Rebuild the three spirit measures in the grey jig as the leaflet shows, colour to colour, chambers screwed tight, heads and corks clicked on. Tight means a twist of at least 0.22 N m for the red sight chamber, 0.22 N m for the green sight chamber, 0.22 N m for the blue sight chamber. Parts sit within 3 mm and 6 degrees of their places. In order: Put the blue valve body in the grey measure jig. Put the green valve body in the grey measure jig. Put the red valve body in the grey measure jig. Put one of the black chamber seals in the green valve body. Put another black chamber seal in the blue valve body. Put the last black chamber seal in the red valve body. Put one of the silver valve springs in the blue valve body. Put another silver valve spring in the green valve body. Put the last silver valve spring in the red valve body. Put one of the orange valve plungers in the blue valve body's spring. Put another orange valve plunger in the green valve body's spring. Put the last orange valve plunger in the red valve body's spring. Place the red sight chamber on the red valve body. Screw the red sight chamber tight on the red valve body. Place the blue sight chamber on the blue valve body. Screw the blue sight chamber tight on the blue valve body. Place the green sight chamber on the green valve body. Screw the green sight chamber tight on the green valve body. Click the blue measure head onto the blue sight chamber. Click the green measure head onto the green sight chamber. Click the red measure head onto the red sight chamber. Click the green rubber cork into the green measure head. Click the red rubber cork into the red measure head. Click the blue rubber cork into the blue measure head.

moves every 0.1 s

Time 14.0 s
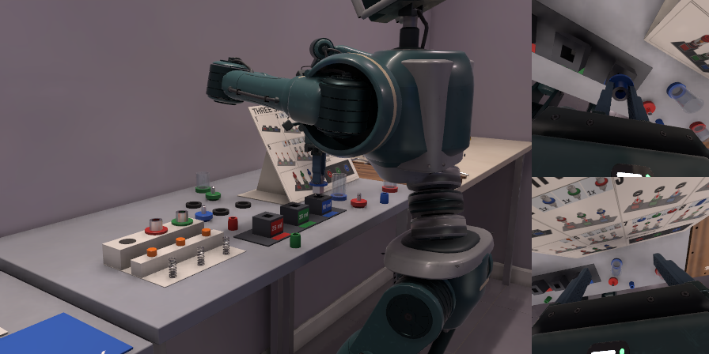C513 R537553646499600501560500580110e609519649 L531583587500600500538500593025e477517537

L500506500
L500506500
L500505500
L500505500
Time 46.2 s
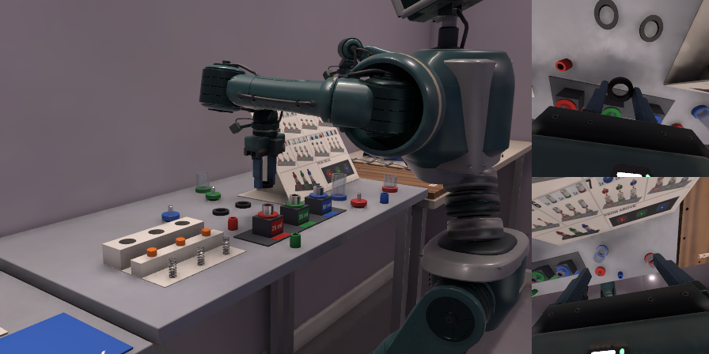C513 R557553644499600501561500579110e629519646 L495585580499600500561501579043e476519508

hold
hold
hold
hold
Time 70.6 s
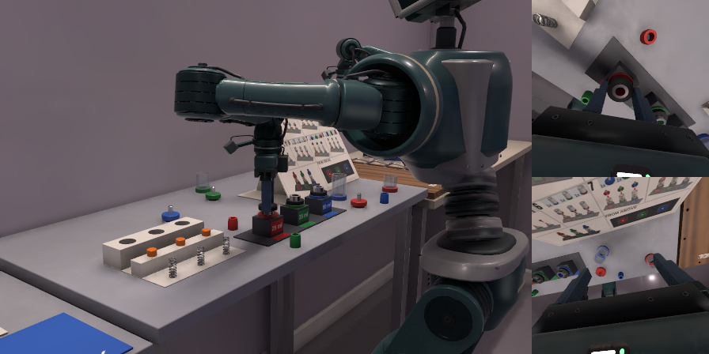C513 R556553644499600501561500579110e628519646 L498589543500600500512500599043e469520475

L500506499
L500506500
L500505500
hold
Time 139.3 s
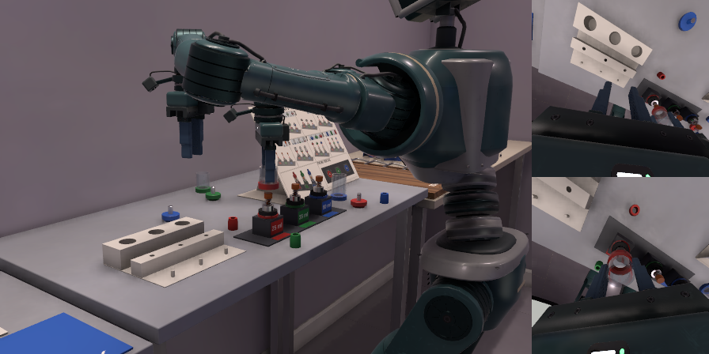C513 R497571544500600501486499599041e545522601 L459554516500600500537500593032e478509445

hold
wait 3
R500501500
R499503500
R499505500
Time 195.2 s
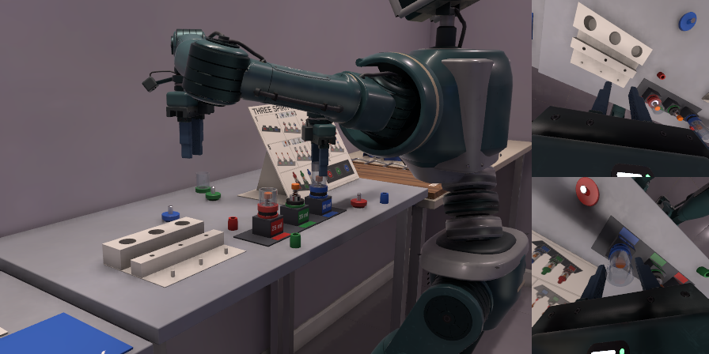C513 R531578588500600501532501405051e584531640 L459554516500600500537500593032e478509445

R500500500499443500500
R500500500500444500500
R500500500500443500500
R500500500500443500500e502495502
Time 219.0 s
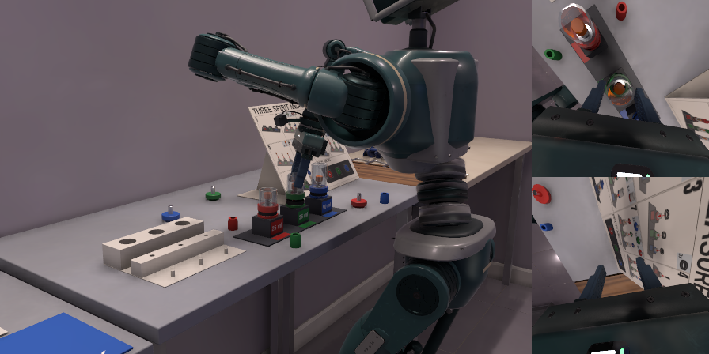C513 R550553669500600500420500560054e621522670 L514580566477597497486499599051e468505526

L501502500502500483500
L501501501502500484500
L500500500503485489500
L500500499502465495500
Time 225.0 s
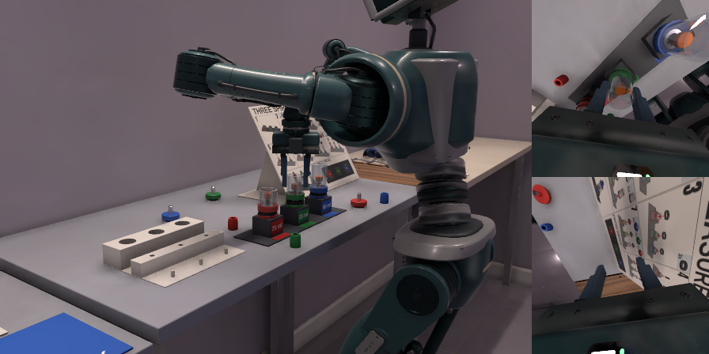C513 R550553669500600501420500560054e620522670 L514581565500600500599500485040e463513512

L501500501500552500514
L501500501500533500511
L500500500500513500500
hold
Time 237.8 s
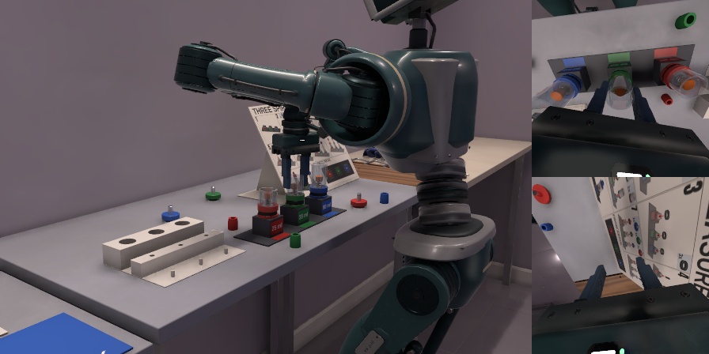C513 R550553669500600500420500560054e621522670 L515582565500600500417500444041e464510513

L500500501501557500500e500500499
L499500501501557500500
L500500501501558500500
L500500501501558500500e500501500
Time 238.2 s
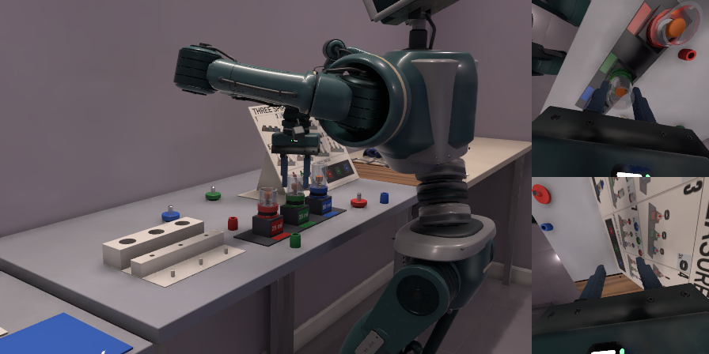C513 R550553669500600501420500560054e620522670 L515582565500600500405500532041e464511512

L500500502501557500500
L500500502501557500500
L500500501501557500500
L500500501501558500500e500500498
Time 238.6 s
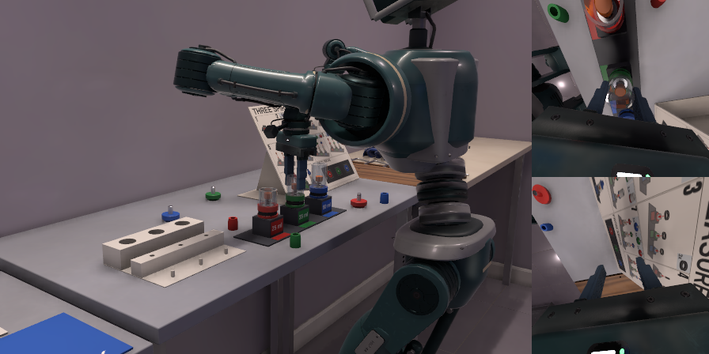C513 R550553669500600501420500560054e621522670 L514582565500600500459500591041e464512512

L501500501500556500500
L501500501500556500500
L501500501500557499500
L501500501501557499500e499500497
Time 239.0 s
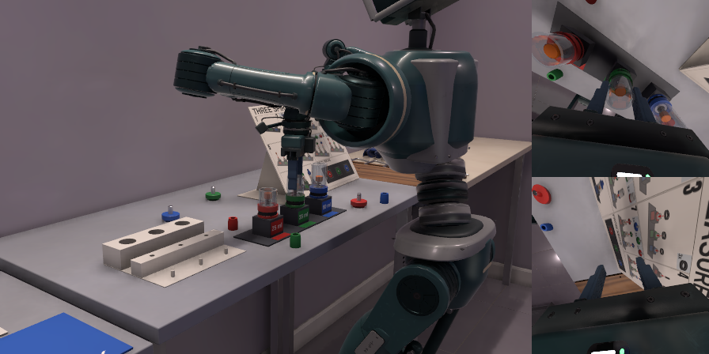C513 R550553669500600500420500560054e620522670 L514582565499600500538500593041e464512513

L501500501501557499500
L501500501500557500500
L501500501500557500500
L501500500500556499500e500500499
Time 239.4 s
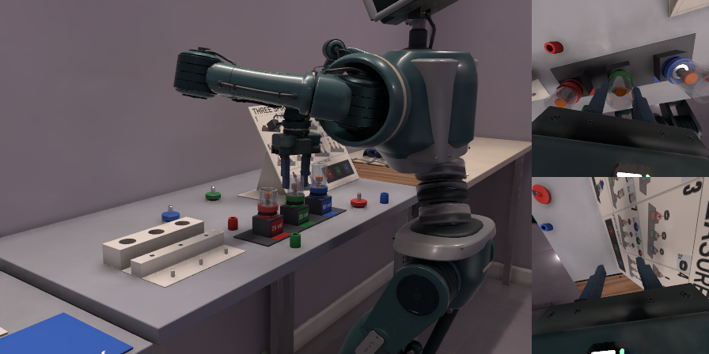C513 R550553669500600501420500560054e620522670 L515582565499600500589501545041e464513513

L500500500500557499500
L501500500500557499500
L501500500500554500514
L500500500500534500511e500499500
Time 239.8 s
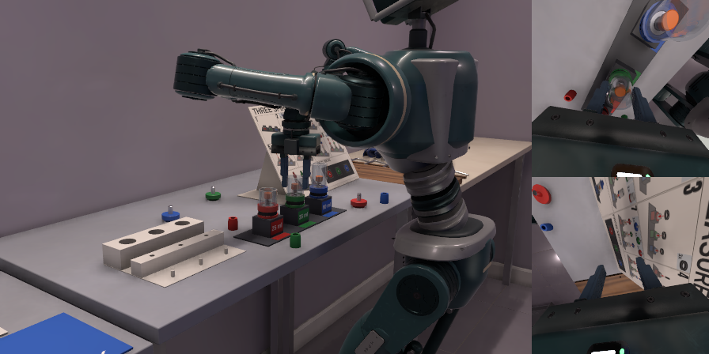C513 R550553669500600500420500560054e621522670 L515582565500600500590500457046e463513513

hold
hold
L500500500500496500500
L500500500500479500500
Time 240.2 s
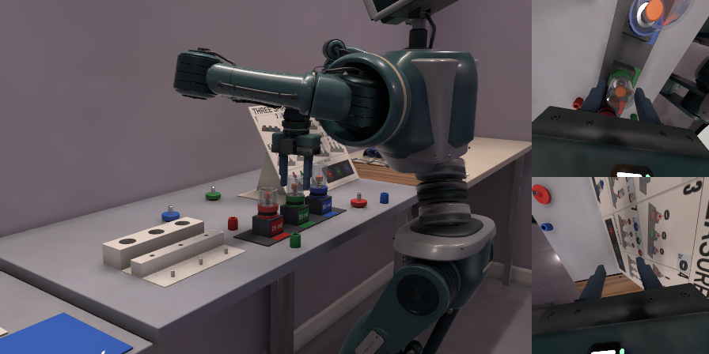C513 R550553669500600500420500560054e621522670 L515582566500600500586500449052e464513513

L500500500500460500500
L500500500500450500500
L500500500501448500500e501497500
L500500500501447500500
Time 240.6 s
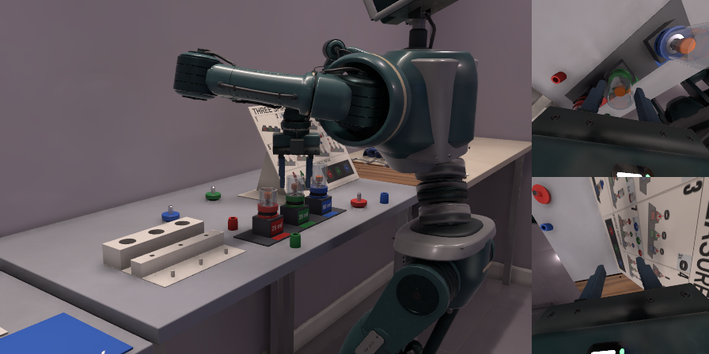C513 R550553669500600500420500560054e621522670 L515582566500600500599500511052e463513513

L500500500500447500500
L500500500500447499500
L500500500500448499500e501498500
L500500499500448500500
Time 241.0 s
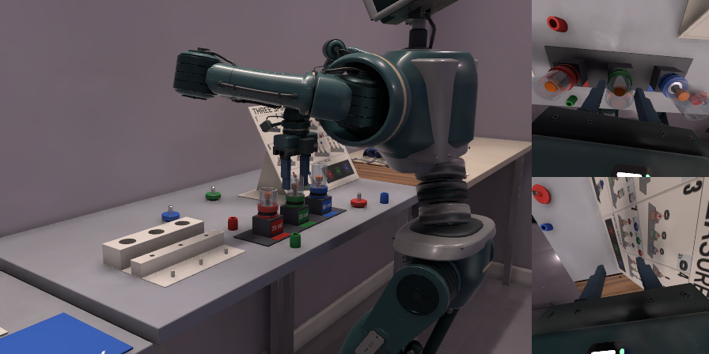C513 R550553669500600500420500560054e621522670 L515582566500600501565500576052e464512512

L500500500500447500500
L500500500500448500500
L500500500500447500500e500498500
L500500500500448500500
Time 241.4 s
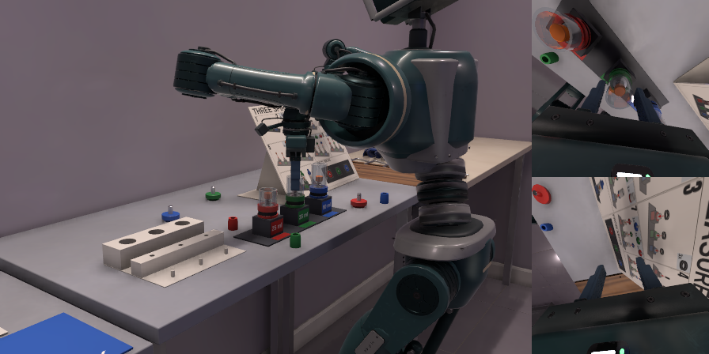C513 R550553669500600500420500560054e621522670 L514582565500600500494500600052e464512512

L501500500500448500500
L500500500500447500500e500497500
L500500500500447500500
L500500500501448500500
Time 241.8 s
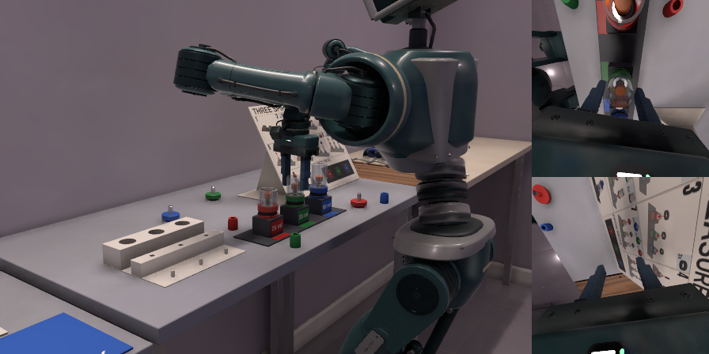C513 R550553669500600500420500560054e621521670 L515582565500600500427500568052e464511513

L500500500501452500500
L500500500500468500500
hold
hold
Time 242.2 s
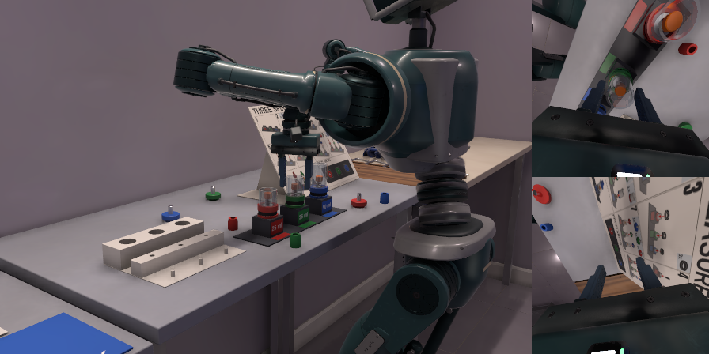C513 R550553669500600500420500560054e621521670 L515582565500600500404500528052e464511513

L500500500500500500460
L500500500500500500460
L500500500500500500460
L500500500500501500490
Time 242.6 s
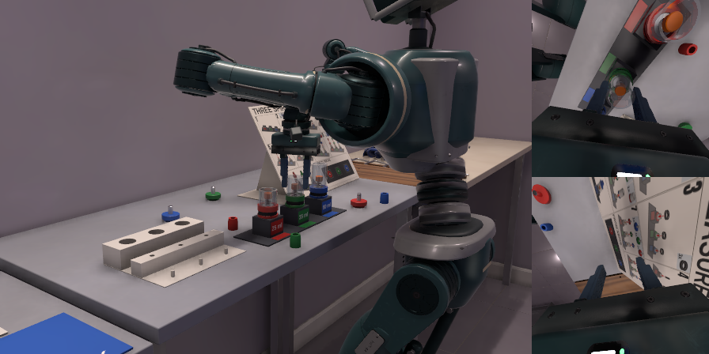C513 R550553669500600500420500560054e621521670 L515582565500600500404500528041e464511513

L500500500500501500490
L500500500500500500490
hold
hold
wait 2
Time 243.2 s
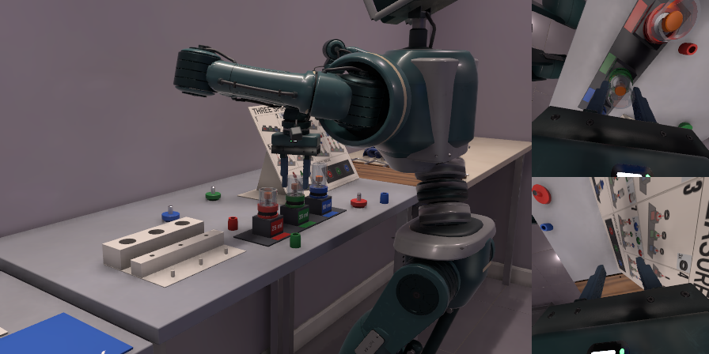C513 R550553669500600500420500560054e621521670 L515582565500600500404500529041e464511513

L500500500500519500500e500497499
L500500500500539500500
L500500500500547500500
L500500500500548500500
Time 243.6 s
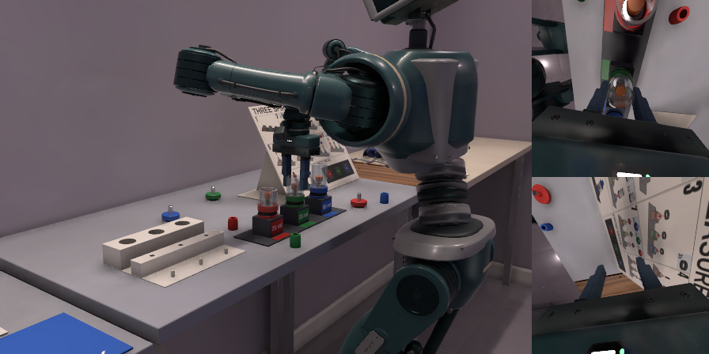C513 R550553669500600500420500560054e620522670 L515582565500600500431500573041e464511513

L500500500500548500500e500499500
L500500500500548500500
L500500500500548500500
L500500501500549500500
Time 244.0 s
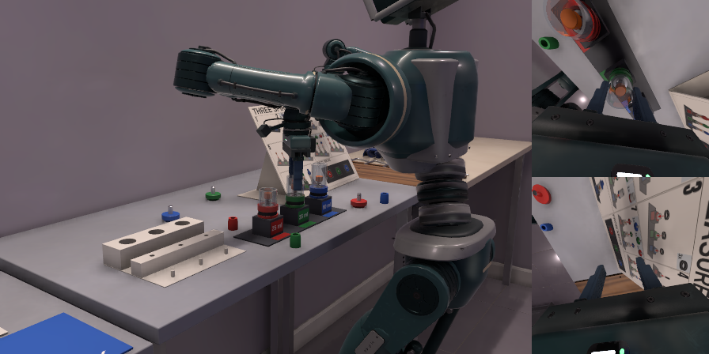C513 R550553669500600500420500560054e620522670 L515582565500600500493500600041e464512512

L500500501500548500500e499499499
L499500501500545500500
L500500501501529500500
hold
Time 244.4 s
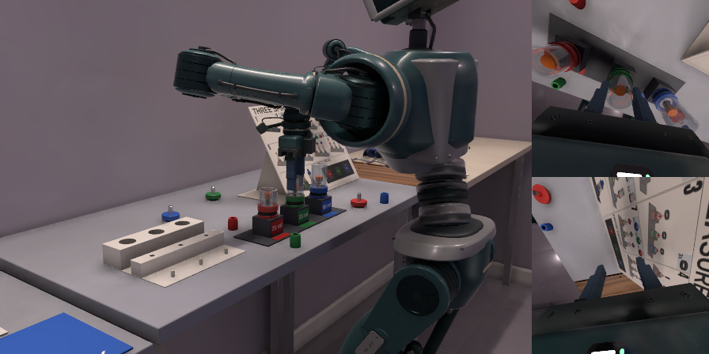C513 R550553669500600500420500560054e620522670 L515582565500600500544500590041e464512512

hold
hold
L500500501500505500500
L500500501500511500500
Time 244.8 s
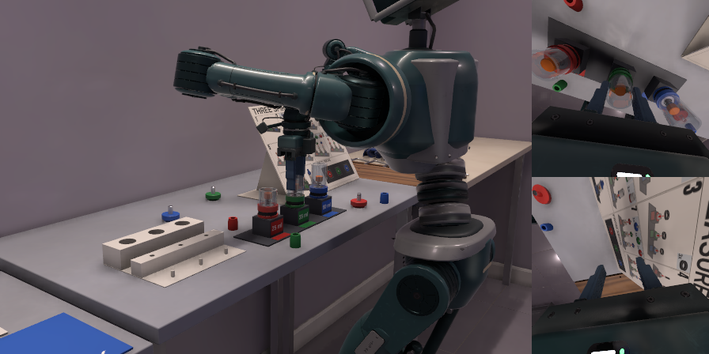C513 R550553669500600501420500560054e620522670 L515582565500600500549500587041e464512512

L500500501501514500500
L500500501501514500500
L500500501501514500500
L500500501500513500500
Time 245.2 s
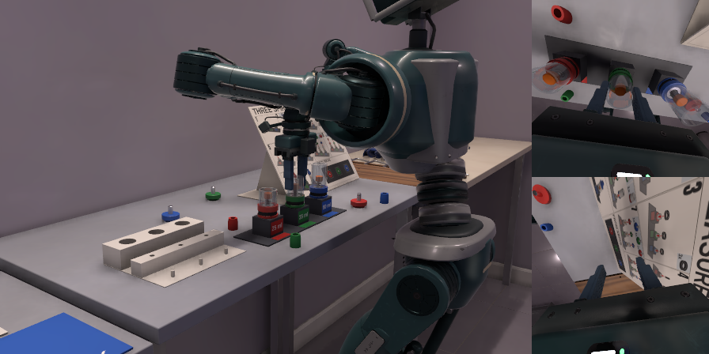C513 R550553669500600501420500560054e620522670 L515582565500600500565500576041e464513512

L500500501501513500500
L500500501501514500500
L500500501501514500500e500497499
L500499501500514500500
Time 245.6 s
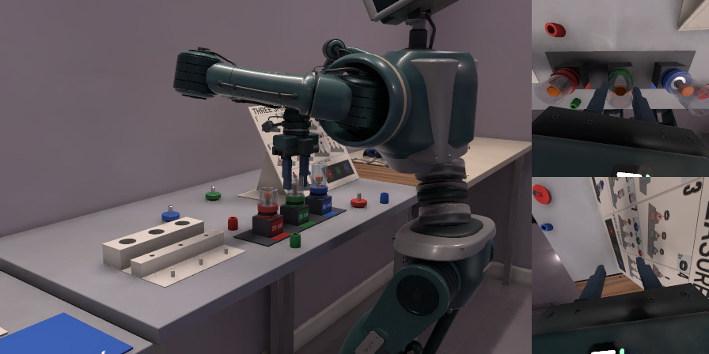C513 R550553669500600501420500560054e620522670 L515582565500600500579500561041e464513512

L500499501500513500500
L500499501501513500500
L500500501501514500500
L500500501501514500500
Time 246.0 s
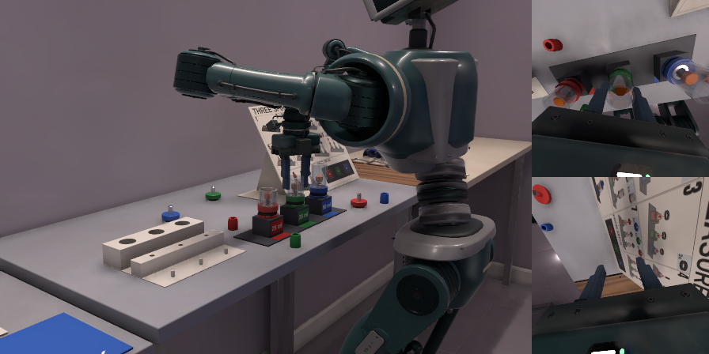C513 R550553669500600501420500560054e620522670 L515582565500600500589500545041e464512513

L500500501501514500500
L500500501501514500500
L500500501501514500500
L500500501501514500500
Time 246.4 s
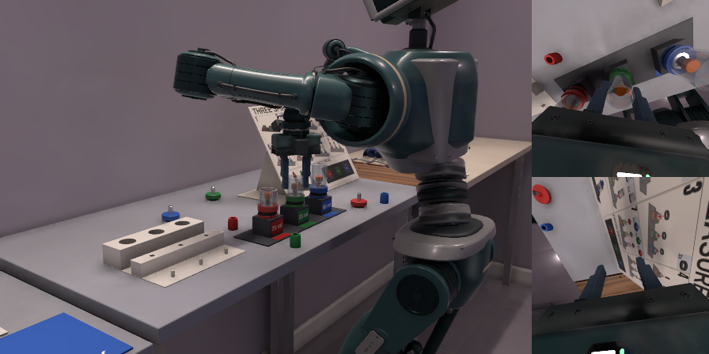C513 R550553669500600501420500560054e620522670 L515582565500600500596500528041e463513512

L500500500500499500500
hold
hold
hold
hold
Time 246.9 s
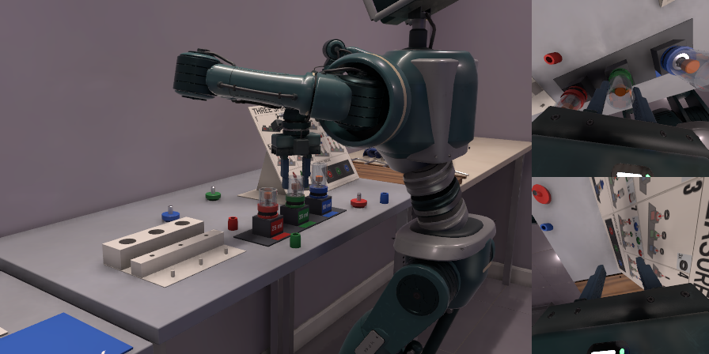C513 R550553669500600500420500560054e621522670 L515582565500600500595500530041e463513512

L500500500500499500515
L500500500500499500513
hold
hold
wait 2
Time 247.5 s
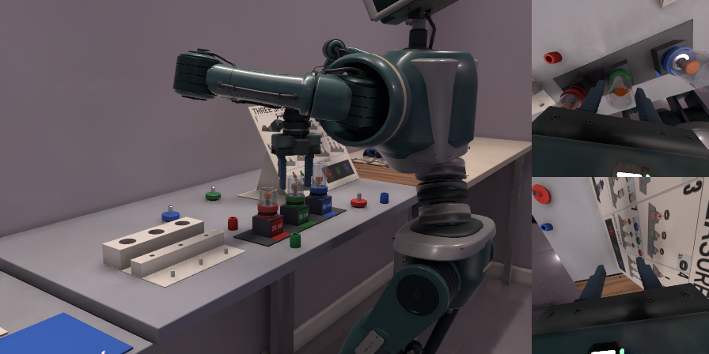C513 R550553669500600500420500560054e620522670 L515582565500600500595500531054e463513512

L500494500
L500486500
L500479500
L498476500500500500508
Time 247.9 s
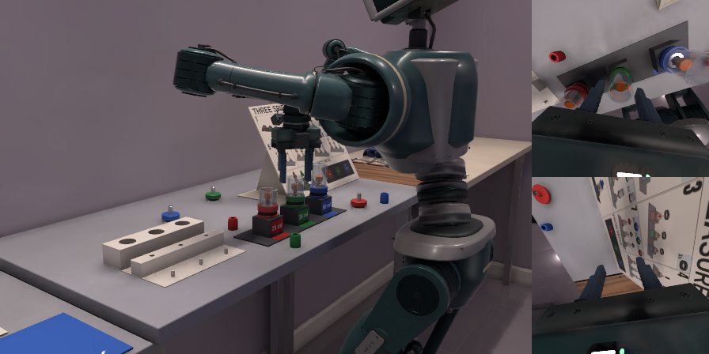C513 R550553669500600500420500560054e620522670 L515577565500600500595500531054e464511511

L485480503500495500500
L471486507500488500500
L461494508499484500500e499498481
L459501509500483500500e499502483
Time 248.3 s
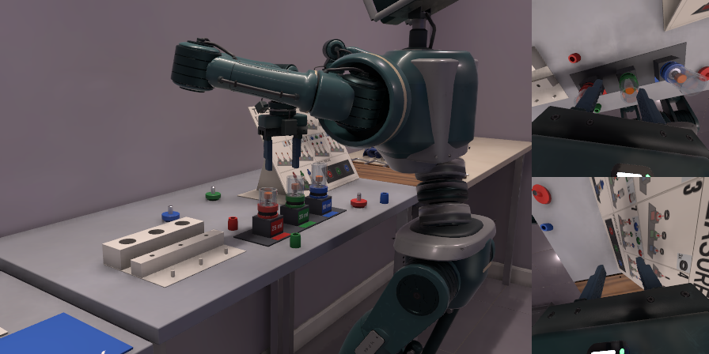C513 R550553669500600500420500560054e621522670 L504571567500600500590500544062e464508505

L459506509500483500500e499505487
L458507509500483500500e499506490
L458508508500483501500
L458508508500483501500
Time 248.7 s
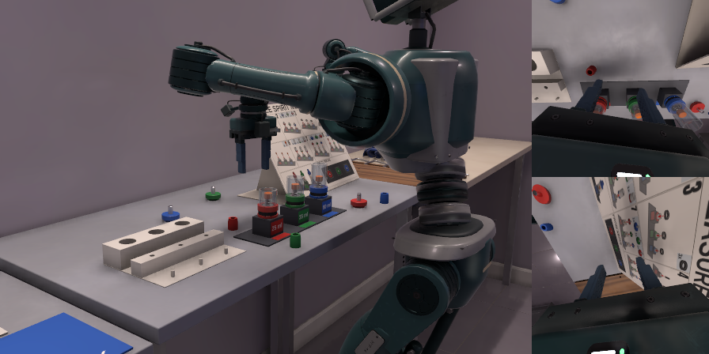C513 R550553669500600501420500560054e621522670 L487573571500600500576500565062e463511500

L457509507500483501500
L456509506500484500500
L452511504500489500500
L449513503
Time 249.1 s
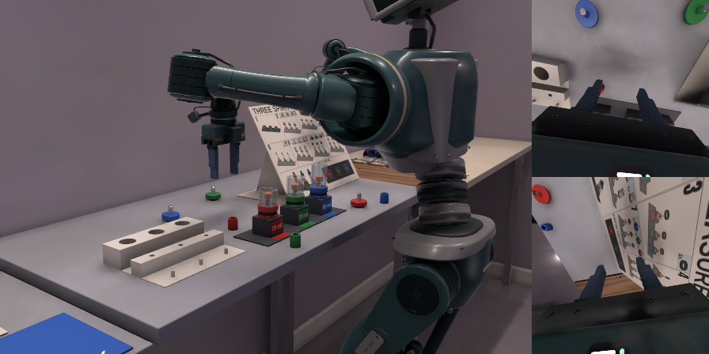C513 R550553669500600501420500560054e621522670 L468577573500600499561500580062e463514499

L449514500
L451515497
L455515494e499507502
L462515494e500504501
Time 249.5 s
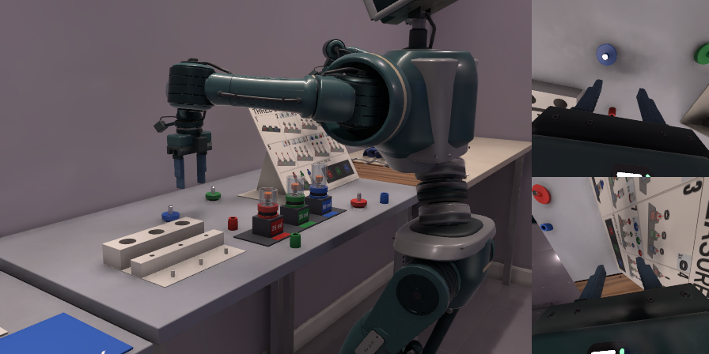C513 R550553669500600501420500560054e621521670 L448584572501600499560500580062e462518500

L470515495
L478515497
L485514498
L492512499
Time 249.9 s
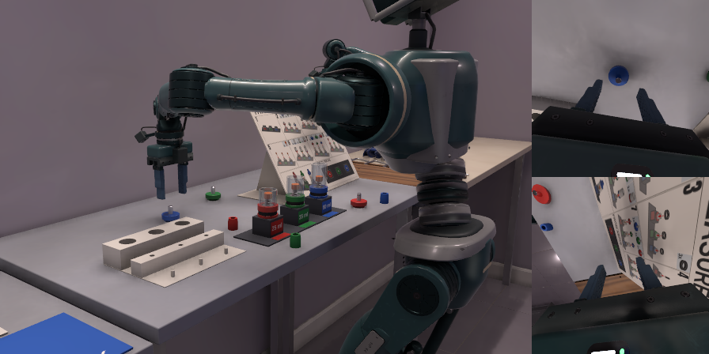C513 R550553669500600500420500560054e620522670 L438590570500600499560501580062e462521501

L497507500
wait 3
L500500500
hold
hold
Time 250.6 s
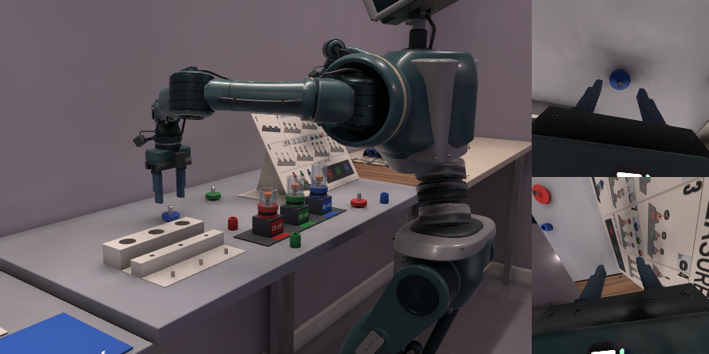C513 R550553669500600500420500560054e620522670 L437592570500600499560501580062e462521502

L500509500
L500518499
L500523499
L500522499
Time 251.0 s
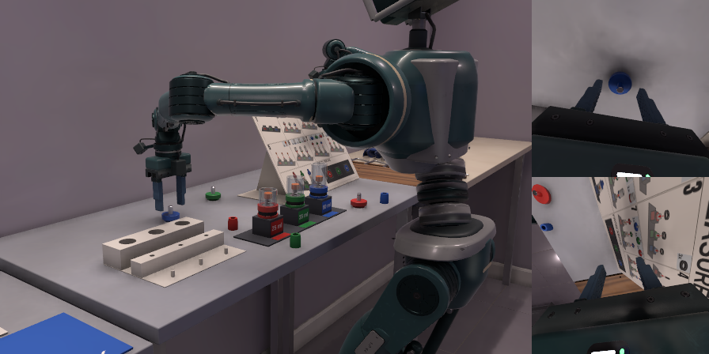C513 R550553669500600500420500560054e620522670 L437598570500600499560501580062e462524502

L500519500
L500513500
L500506500501500501500
L500502499
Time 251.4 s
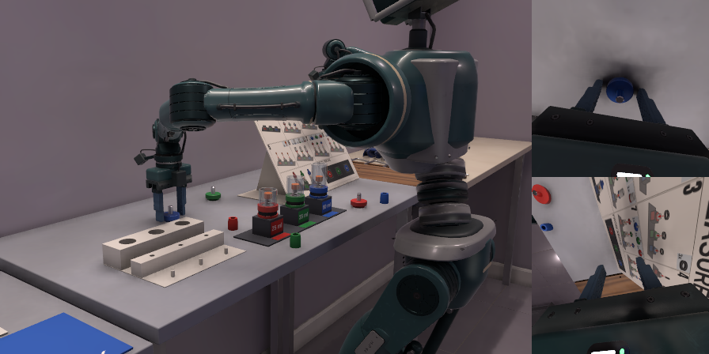C513 R550553669500600500420500560054e620522670 L437604570500600500560501580062e462527503

L500500499500500500500
L500500500500500500460
L500500500500500500460
L500500500500500500460
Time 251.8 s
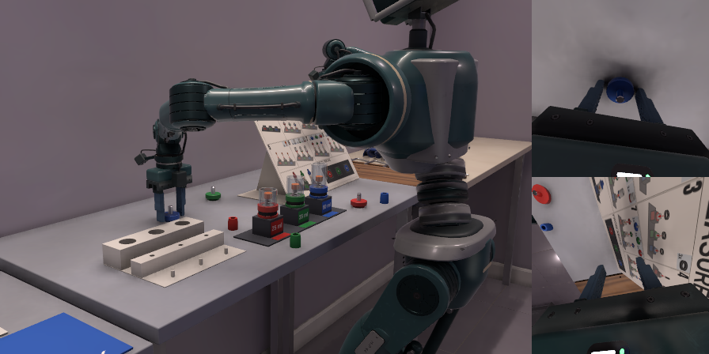C513 R550553669500600500420500560054e620522670 L437604570499600500560501580052e462527502

L500500500500500500460
L500500500500500500460
L500500500500500500490
L500500500500500500490
L500500500500500500490
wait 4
